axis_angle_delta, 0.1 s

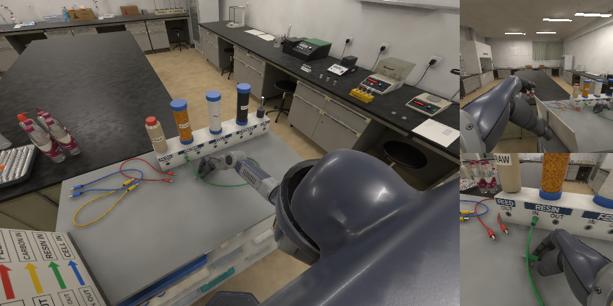R 563 -298 15, 17 52 -84, 95 -32 0, 2, tips 16 35 125, 16 59 126, 6 44 66, -9 40 58, -21 40 53. L 261 442 451, 36 -71 -61, -86 0 -50, 96, tips 15 12 123, 21 -106 124, 4 -106 125, -13 -107 122, -28 -104 102. Base. Head -42 46. Camera 91 -53 692, 51 -47 -72, -68 -74 0

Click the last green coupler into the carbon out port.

right position: -0.3 -1.0 -0.1; rotation: -0.60 0.30 -0.74 0.1; gripper: 0.0; thumb: 0.2 3.1 -1.3; index: 0.5 -3.0 -1.4; middle: 0.0 0.0 -0.3; ring: 0.0 0.1 -0.2; little: 0.0 0.1 -0.1
left position: 0.0 0.0 0.0; rotation: 0.86 -0.51 0.03 0.1
base: 0.0 0.0 0.0
head: 0.1 0.0
